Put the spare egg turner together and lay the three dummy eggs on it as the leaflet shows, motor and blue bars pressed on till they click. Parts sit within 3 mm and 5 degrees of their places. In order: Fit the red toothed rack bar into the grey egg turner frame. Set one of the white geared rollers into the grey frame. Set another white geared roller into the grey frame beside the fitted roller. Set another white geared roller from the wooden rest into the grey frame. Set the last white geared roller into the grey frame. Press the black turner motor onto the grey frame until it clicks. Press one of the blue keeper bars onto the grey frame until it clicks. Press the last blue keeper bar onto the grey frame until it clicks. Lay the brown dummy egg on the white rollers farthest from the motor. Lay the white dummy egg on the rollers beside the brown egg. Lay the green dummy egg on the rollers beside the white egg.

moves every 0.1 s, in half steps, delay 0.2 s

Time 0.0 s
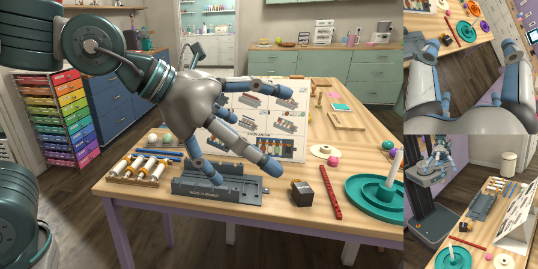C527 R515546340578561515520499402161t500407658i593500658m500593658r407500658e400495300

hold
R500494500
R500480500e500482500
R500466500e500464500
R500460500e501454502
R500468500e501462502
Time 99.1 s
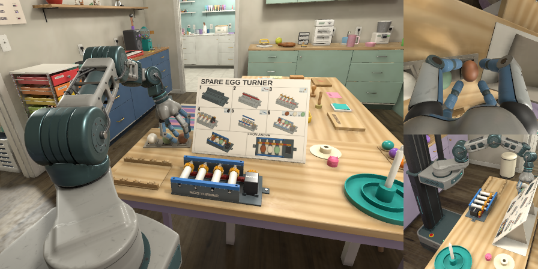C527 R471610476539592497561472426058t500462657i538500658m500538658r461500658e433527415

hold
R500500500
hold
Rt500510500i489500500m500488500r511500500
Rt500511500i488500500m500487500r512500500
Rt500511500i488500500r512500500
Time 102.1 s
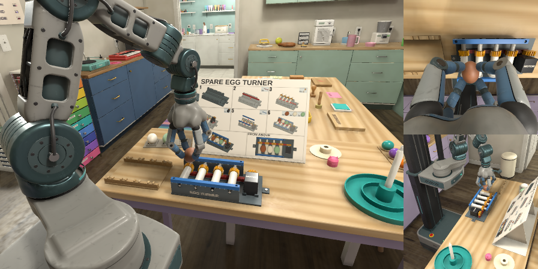C527 R485591406501600502552501414039t500470657i529500657m500529657r471500657e440487362

R502508499
hold
R500500500
hold
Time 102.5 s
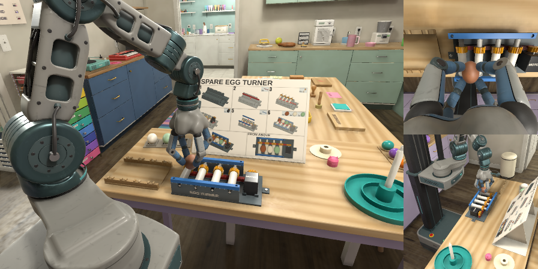C527 R486595405500600500552500414039t500470657i529500657m500529657r471500657e443488364

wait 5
R500508500504498498500
R500516500505498498500
R500522500
R500524500
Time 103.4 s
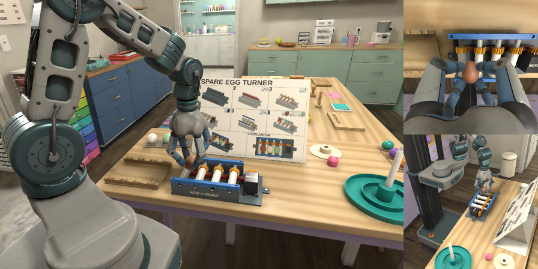C527 R486596405501600501552501415039t500470657i529500657m500529657r471500657e443488364

R500522500
R500518500
R500512500
R500510500
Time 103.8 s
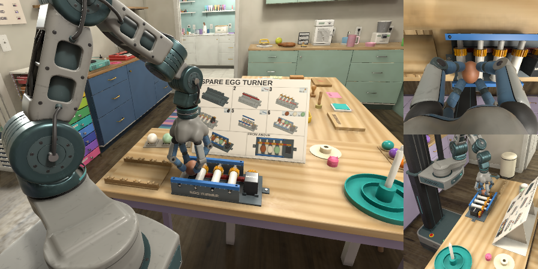C527 R486601405501600502553501415039t500470657i529500657m500529657r471500657e445489365

hold
hold
hold
Rt500503499i495500498m500495498r505500498
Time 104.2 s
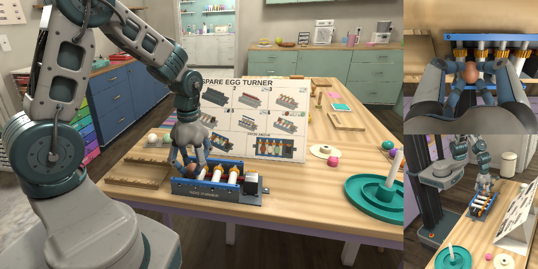C527 R486602405501600502553501415039t500470657i529500657m500529657r471500657e446490366

Rt500499500i501500500m500500501r501500500
Rt500498500i502500500m500502500r498500500
Rt500496500i504500500m500504500r496500500
Rr496500500
Ri504500500m500504500r497500500
Rt500498500m500503500r498500500
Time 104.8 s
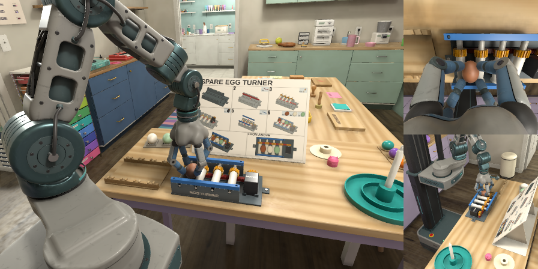C527 R486602405501600502553501415046t500467657i532500657m500532657r468500657e446490366

Ri502500500r498500500
R500498500m500502500
R500492500
R500476500t500500501
R500454500
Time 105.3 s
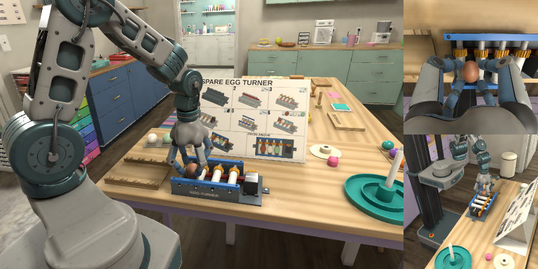C527 R486602405501600502553501415052t500465657i535500657m500535657r465500657e445490366

R487446519507500495500
R462454552518498486500
R439468575531496475500
R431482585544496472500
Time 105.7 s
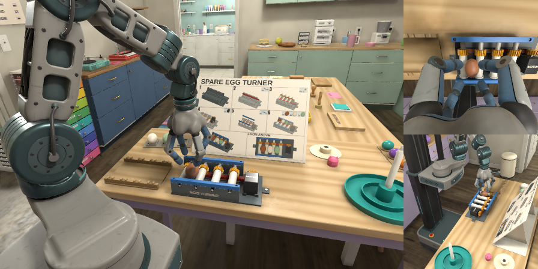C527 R484593408504600506553503415053t500465658i536500657m500536657r464500657e441487362

R429492591555492471500
R428498595559490474500
R427504598559486480500
R425510599557484486500
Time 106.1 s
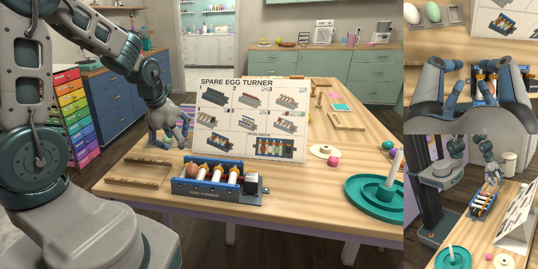C527 R470589427522590538559519421053t500465658i536500657m500536657r464500657e428485355

R426512600548484494500e492534541
R424514601534484503500e495542553
R428518600521486508500
R433522600510488513500
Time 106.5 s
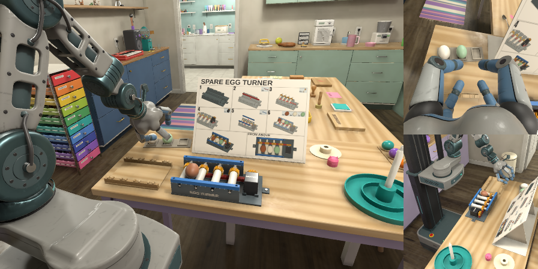C527 R454591450522568569568540439053t500465658i536500657m500536657r464500657e425489359

R445520583506490513500
R462512556502492510500
R479506531502496505500
R493504514502498504500
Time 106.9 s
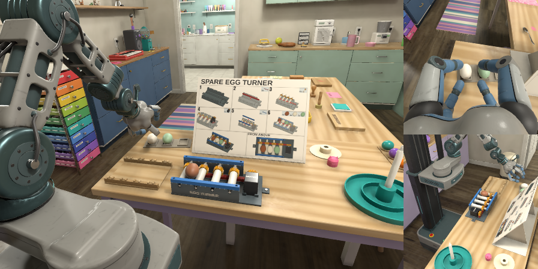C527 R441594469511565576569550447053t500465658i536500657m500536657r464500657e424497372

hold
hold
hold
hold
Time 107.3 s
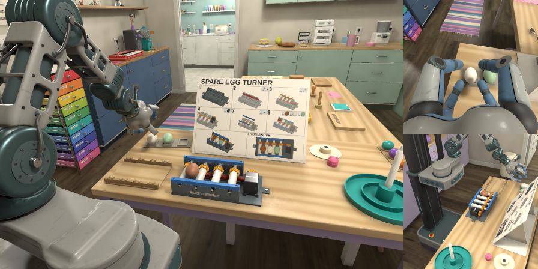C527 R439595471508564576569552449053t500465658i536500657m500536657r464500657e424498375

hold
R503500501
hold
hold
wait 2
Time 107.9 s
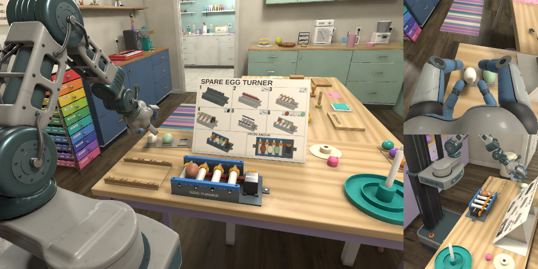C527 R439595472508564576569552449053t500465658i536500657m500536657r464500657e425498375

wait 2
R501500502489500500500t500497500i503500500m500502500r497500501
R501500508477500502500
R503502516460500504500m500502500
R503506523444500507500r499500500
R503508527433500508500
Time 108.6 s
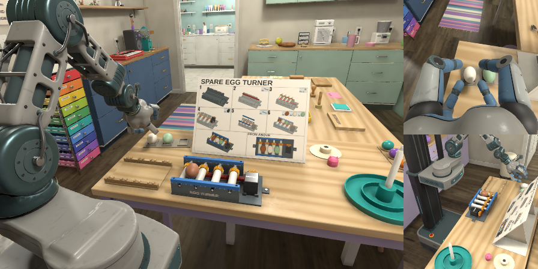C527 R439595472508573568568546443057t500462658i538500657m500538657r462500658e425498378

R503514527429500507500
R503524523427500508500
R503534521433500508500
R503546512457500506500
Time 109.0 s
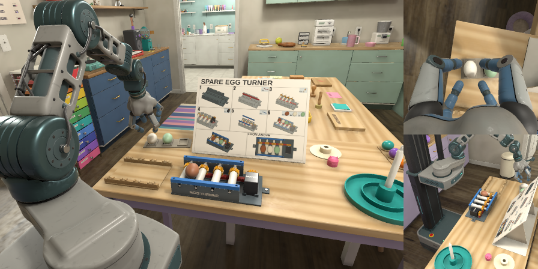C527 R440598476504594533566522429058t500462658i539500657m500538658r462500658e428503391

R501554502482500504500
R499546498
R498534501
R501522502
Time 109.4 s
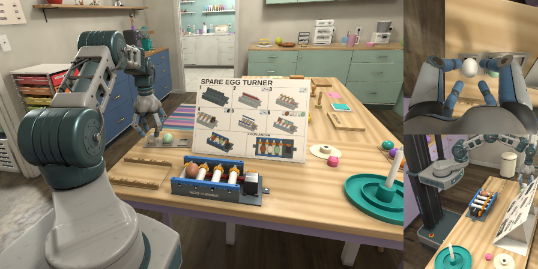C527 R440607478500600500566500425058t500462658i539500657m500538658r462500658e435518410

R500512500
hold
R500502500
hold
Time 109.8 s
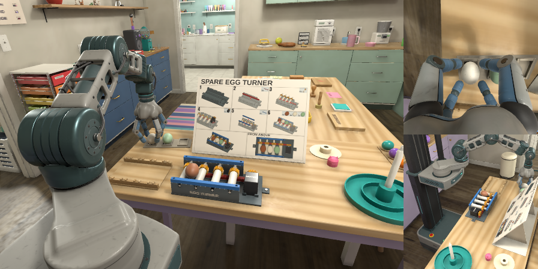C527 R440612478500600500566500425058t500462658i539500657m500538658r462500658e435520411

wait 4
R499498498
hold
hold
hold
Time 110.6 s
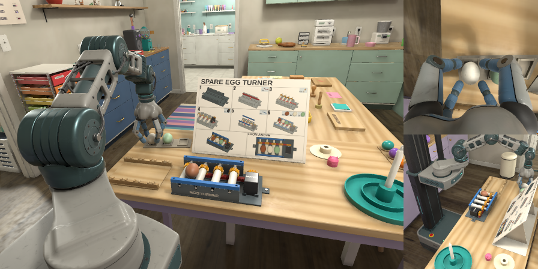C527 R440612478500600500566500425058t500462658i539500657m500538658r462500658e435520411

Rt500507500i495500500m500494500r506500500
Rt500513500i488500500m500488500r512500500
Rt500512500m500488500r512500500
Rt500503500i494500500m500498500r506500500
R500502500t500504498i496500498m500495498r503500498
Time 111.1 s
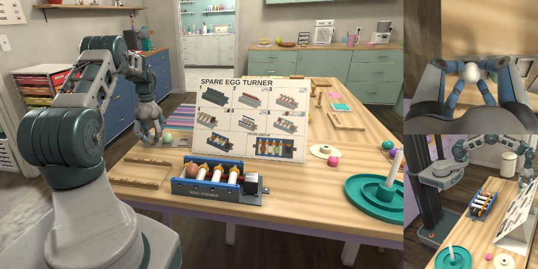C527 R440612478500600500566500425045t500469658i533500658m500533658r469500658e435520411

Rt500507496i491500496m500490495r508500496
Rt500510495i486500494m500485494r513500494
Rt500510496
hold
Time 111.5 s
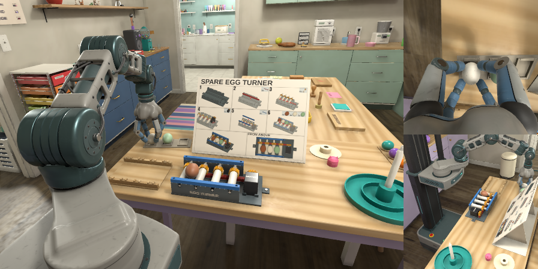C527 R440612478500600500566500425043t500470657i532500658m500532658r470500657e435520411

R500494500
R500486500
R500468500e497492493
R503450497e496484486
R513432481504500498500
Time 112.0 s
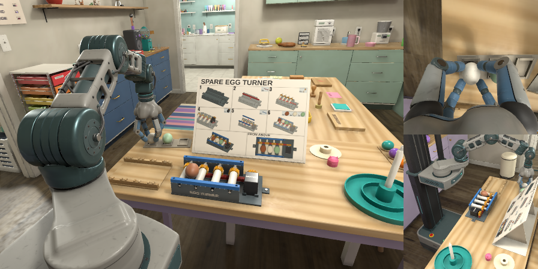C527 R440611478500600500566500425043t500470657i532500658m500532658r470500657e435519410

R530424463510500498500
R544434441524502496500
R553454426538502492500
R557468416544504487500
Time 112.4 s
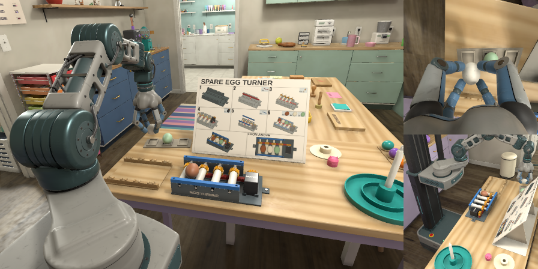C527 R444596473501600507566504425043t500470657i532500658m500532658r470500657e434505397

R558476413547506482500
R562484412545508478500
R564486408542510477500
R569486404533512477500
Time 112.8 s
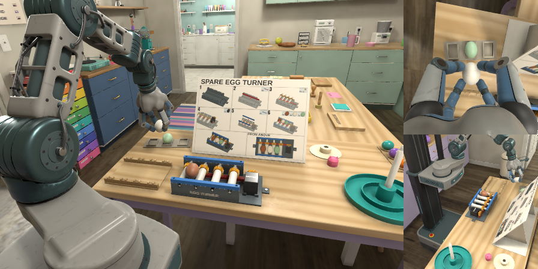C527 R455590458510593535565521427043t500470657i532500658m500532658r470500657e430493376

R573486398517514479500
R579488397486514493500
R581492401458514510500
R585498406446512522500
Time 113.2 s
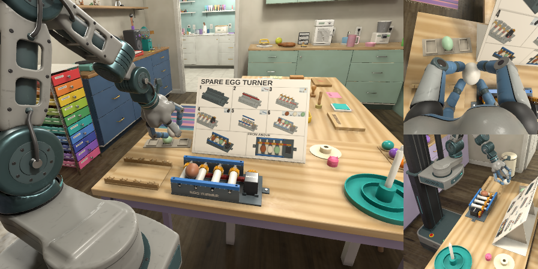C527 R471586435529580553562527427043t500470657i532500658m500532658r470500657e427485353

R583506406443508530500
R577514411446506537500
R568520422452504539500e593522562
R553532442469502529500e580524548
